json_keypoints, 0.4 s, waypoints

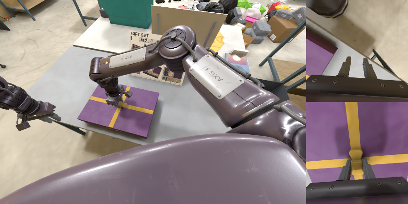R 485 94 93, 0 0 -100, -88 48 0, 28. L 446 418 137, 0 0 -100, -2 100 0, 30. Base. Head -14 60. Camera 121 -12 686, 48 -12 -87, -24 -97 0
{"right": {"points": [484.8, 93.6, 213.4, 506.2, 82.3, 93.5, 464.3, 105.1, 93.4]}, "left": {"points": [446.1, 417.6, 256.5, 445.7, 442.7, 136.5, 446.4, 392.4, 136.5]}, "base": [0.0, 0.0, 0.000], "head": [-0.246, 1.048]}

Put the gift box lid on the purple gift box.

{"right": {"points": [484.2, 93.1, 204.2, 502.7, 83.4, 84.3, 466.9, 102.8, 84.2]}, "left": {"points": [446.0, 417.4, 256.7, 445.4, 442.5, 136.7, 446.1, 392.2, 136.7]}, "base": [-0.1, -0.1, 0.000]}
